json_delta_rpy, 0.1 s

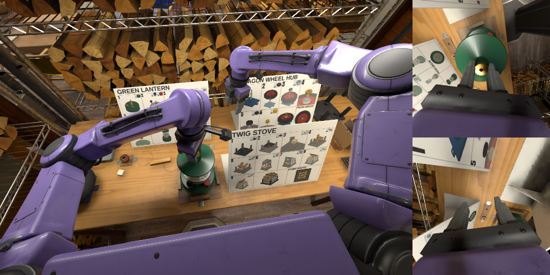R 583 -199 222, 0 0 -100, -92 -40 0, 58. L 353 -8 266, 0 0 -100, -88 48 0, 29. Base. Camera 119 -11 714, 54 -8 -84, -15 -99 0

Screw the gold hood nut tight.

{"left": {"grip": 0.22}}
